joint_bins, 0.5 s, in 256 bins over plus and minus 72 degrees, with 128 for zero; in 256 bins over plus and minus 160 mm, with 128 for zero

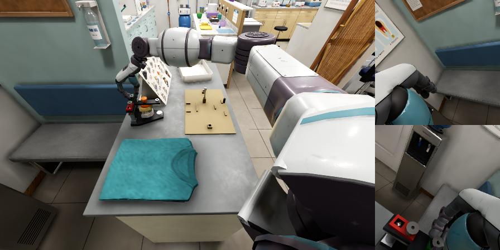R joints 110 55 -92 81 106 -53 -28, 828 -329 140, -1 -1 -100, 67 75 -2, 13, tips 20 41 153, 34 73 155, 8 75 154. L joints 106 39 -45 106 61 -111 49, 720 174 467, 1 0 -100, -100 0 -1, 119, tips 22 14 152, 30 -130 154, 6 -130 154. Torso joints 485. Base. Head -47 45. Camera 167 -60 571, 48 -51 -71, -73 -68 0

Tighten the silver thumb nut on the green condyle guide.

140 130 110 147 73 132 229 1 128 128 128 128 128 128 128 128 128 127 128 128 128 128 128 128 255 128 128 128 128 128 128 128 128 128 129 128 128 128 128 128
